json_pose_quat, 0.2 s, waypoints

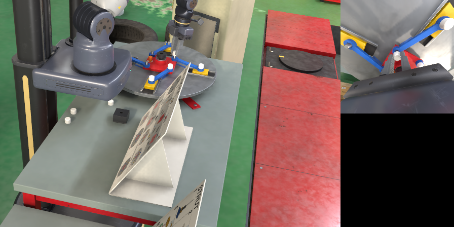R 306 347 107, -9 -9 -99, 76 -65 -1, 20. Base. Camera 546 -1459 1011, -11 82 -56, 98 19 9
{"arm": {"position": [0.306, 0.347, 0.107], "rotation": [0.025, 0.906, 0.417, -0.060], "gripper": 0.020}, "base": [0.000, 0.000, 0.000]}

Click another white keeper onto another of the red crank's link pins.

{"arm": {"position": [0.306, 0.347, 0.099], "rotation": [0.024, 0.906, 0.417, -0.066], "gripper": 0.000}, "base": [0.001, 0.000, 0.000]}
